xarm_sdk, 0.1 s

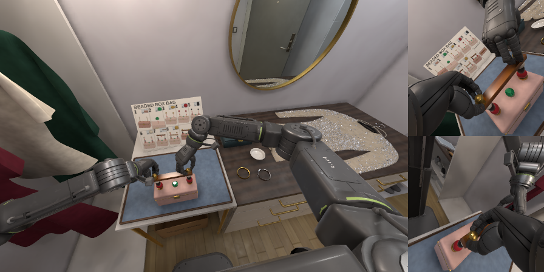R 434 -1 1053, -7 -4 -100, -45 89 0, 18, tips 12 23 104, 20 54 105, 6 54 105, -8 34 55, -18 33 50. L 432 133 1052, -2 -9 -100, -97 23 0, 15, tips 12 -25 104, 20 -53 105, 6 -52 104, -8 -34 53, -18 -33 48. Base. Camera 134 -13 1539, 70 -12 -71, -17 -98 0
right.set_servo_cartesian([434.2, -1.0, 1053.0, -179.9, -4.8, -153.1])
right.set_gripper_position(190)
right.move_thumb(12.4, 23.3, 104.3)
right.move_index(20.1, 53.6, 105.3)
right.move_middle(5.6, 54.2, 104.7)
right.move_ring(-8.3, 34.2, 55.2)
right.move_little(-18.4, 33.2, 49.7)
left.set_servo_cartesian([431.7, 133.0, 1052.3, 179.8, -5.1, -103.3])
left.set_gripper_position(160)
left.move_thumb(11.5, -25.0, 103.9)
left.move_index(20.2, -53.4, 105.1)
left.move_middle(5.5, -52.1, 104.3)
left.move_ring(-8.3, -34.2, 52.9)
left.move_little(-18.0, -32.9, 48.0)
base.move(0.0, 0.0, 0.0)

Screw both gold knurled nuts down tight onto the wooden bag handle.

right.set_servo_cartesian([434.0, -1.8, 1052.4, -179.9, -4.9, -165.1])
right.set_gripper_position(15)
right.move_thumb(13.4, 32.3, 102.3)
right.move_index(19.1, 49.6, 104.3)
right.move_middle(4.6, 51.2, 103.7)
right.move_ring(-8.3, 34.2, 52.2)
right.move_little(-17.4, 33.3, 47.7)
left.set_servo_cartesian([432.5, 132.9, 1051.8, 179.8, -5.2, -113.8])
left.set_gripper_position(7)
left.move_thumb(13.2, -32.0, 102.2)
left.move_index(19.6, -49.7, 104.4)
left.move_middle(5.4, -50.4, 103.7)
left.move_ring(-8.3, -34.2, 50.9)
left.move_little(-17.0, -33.9, 46.0)
base.move(0.0, 0.1, 0.0)
